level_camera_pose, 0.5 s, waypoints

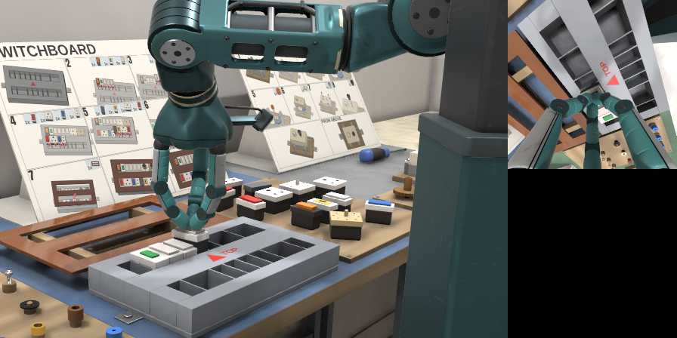R -66 268 847, 0 100 0, -16 0 -99, 0, tips 0 -8 154, 7 4 154, -8 5 153. Base. Camera 340, 1 23 97, 100 -4 0
R483567462500600500484500401000t500500500i500500500m500500500 B500500500

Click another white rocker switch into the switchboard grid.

R483573462500600500484500401000t500515491i482490487m518490489
